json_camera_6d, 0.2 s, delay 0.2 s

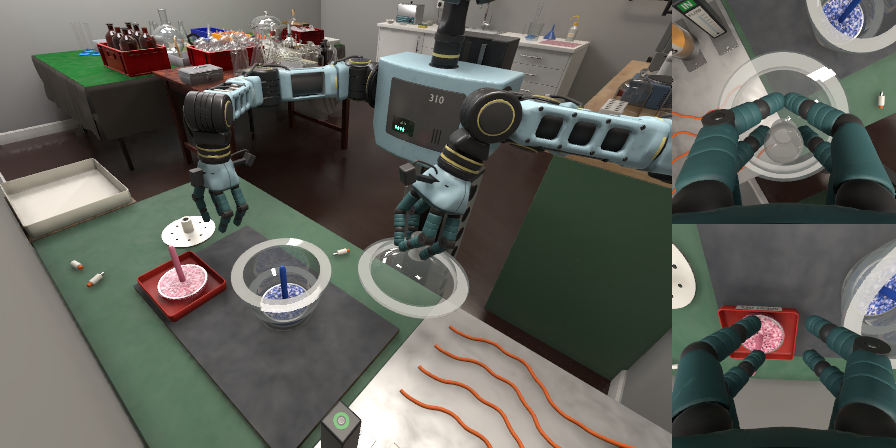R -243 -13 709, -9 84 53, 79 39 -48, 38, tips 19 -28 131, 19 27 131, -19 27 131, -19 -27 131. L 123 32 549, -38 81 44, -36 -57 74, 0, tips 19 7 129, 19 -7 129, -19 -20 131, -19 20 131. Base. Camera 602, 3 -80 -60
{"right": {"position": [-0.243, -0.013, 0.709], "rotation": [0.610, -0.378, 0.696, 0.787, 0.387, -0.480], "gripper": 0.038, "thumb": [0.019, -0.028, 0.131], "index": [0.019, 0.027, 0.131], "middle": [-0.019, 0.027, 0.131], "ring": [-0.019, -0.027, 0.131]}, "left": {"position": [0.123, 0.032, 0.549], "rotation": [-0.855, -0.121, -0.504, -0.356, -0.570, 0.740], "gripper": 0.000, "thumb": [0.019, 0.007, 0.129], "index": [0.019, -0.007, 0.129], "middle": [-0.019, -0.020, 0.131], "ring": [-0.019, 0.020, 0.131]}, "base": [0.000, 0.000, 0.000]}

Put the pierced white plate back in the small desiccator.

{"right": {"position": [-0.332, -0.064, 0.774], "rotation": [0.611, -0.381, 0.694, 0.787, 0.391, -0.478], "gripper": 0.038, "thumb": [0.019, -0.027, 0.130], "index": [0.019, 0.027, 0.131], "middle": [-0.019, 0.027, 0.131], "ring": [-0.019, -0.027, 0.131]}, "left": {"position": [0.123, 0.030, 0.548], "rotation": [-0.856, -0.118, -0.503, -0.356, -0.569, 0.741], "gripper": 0.000, "thumb": [0.019, 0.008, 0.129], "index": [0.019, -0.009, 0.129], "middle": [-0.019, -0.016, 0.130], "ring": [-0.019, 0.016, 0.130]}, "base": [0.000, 0.000, 0.000]}
